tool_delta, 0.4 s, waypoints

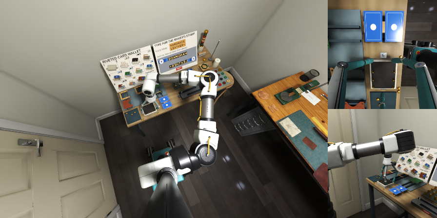R -97 924 386, 0 100 0, -12 0 -99, 106, tips 0 -38 200, 33 19 199, -88 51 197. Camera 970, 0 93 36, 100 0 0

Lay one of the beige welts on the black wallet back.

R403370493500500500499t500500500i500500500m500500500
